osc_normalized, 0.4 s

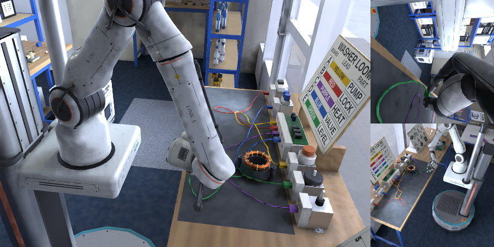R 389 85 915, 27 72 -63, -92 39 5, 5, tips 21 45 176, 23 81 178, 9 61 97, -14 57 86, -30 57 77. Base. Camera 436 -713 1555, -9 85 -52, 99 12 3

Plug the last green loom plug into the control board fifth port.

[0.275, 0.324, 0.202, -0.005, 0.000, -0.408, 1.00, 0.004, 0.065, -0.031, 0.010, -0.064, -0.037, 0.001, 0.005, -0.030, 0.001, 0.005, -0.024, -0.004, 0.007, -0.020, 0.000, 0.000, 0.000]
